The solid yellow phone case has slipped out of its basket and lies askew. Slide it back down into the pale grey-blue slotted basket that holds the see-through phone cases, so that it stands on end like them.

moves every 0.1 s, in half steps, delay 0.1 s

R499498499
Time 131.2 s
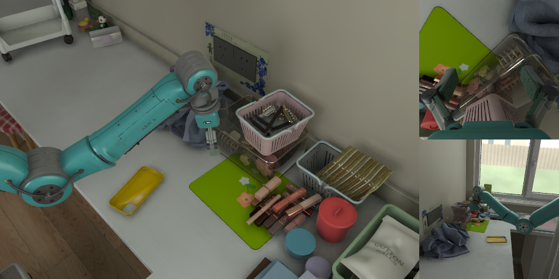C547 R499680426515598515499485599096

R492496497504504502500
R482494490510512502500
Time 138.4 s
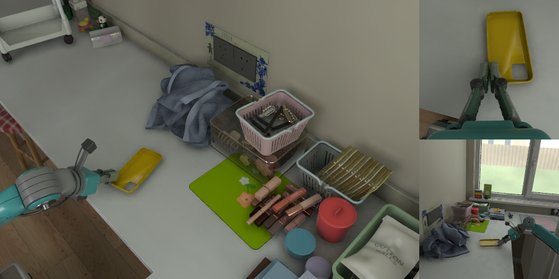C547 R430700413540565565586499448002

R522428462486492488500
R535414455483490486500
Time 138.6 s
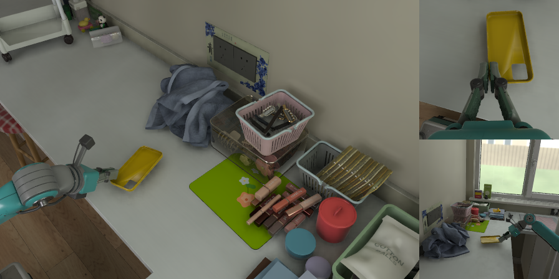C547 R431694409541566563587494451002

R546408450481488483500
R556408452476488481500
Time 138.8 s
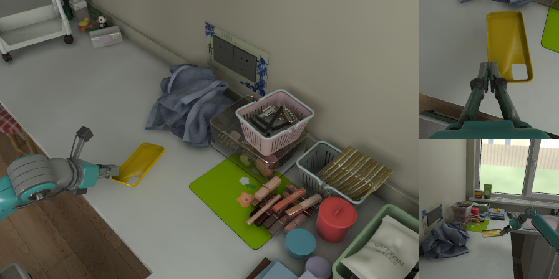C547 R436684404542568560588485455002

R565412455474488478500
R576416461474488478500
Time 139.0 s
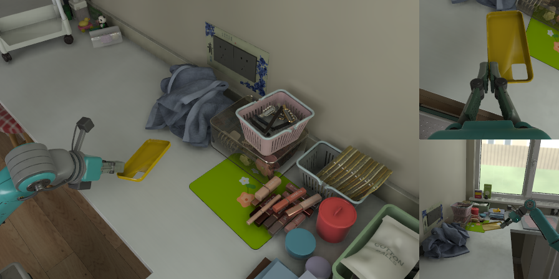C547 R442675399544570556589475461002

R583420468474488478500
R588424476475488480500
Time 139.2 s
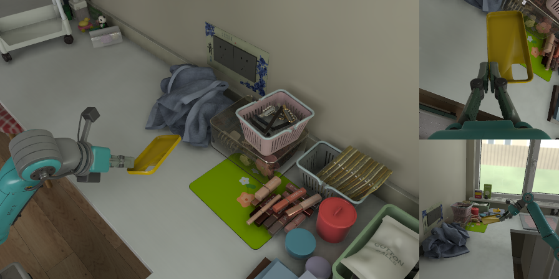C547 R451666395547572551588464469002

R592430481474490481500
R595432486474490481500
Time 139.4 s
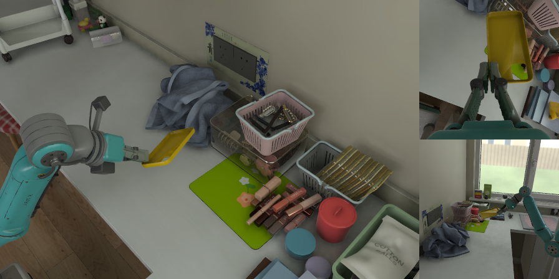C547 R461658392550573546586455477002

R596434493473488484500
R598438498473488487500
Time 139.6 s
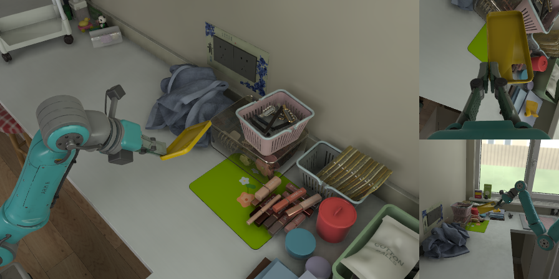C547 R472651391553574541584448486002

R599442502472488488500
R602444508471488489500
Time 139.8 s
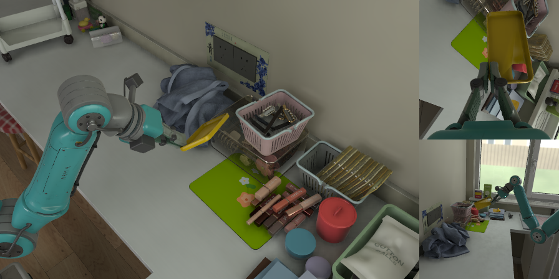C547 R483644391554576535582443496002

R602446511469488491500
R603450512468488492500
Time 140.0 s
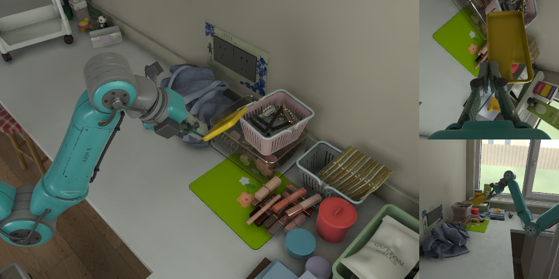C547 R495638392555578529580441507002

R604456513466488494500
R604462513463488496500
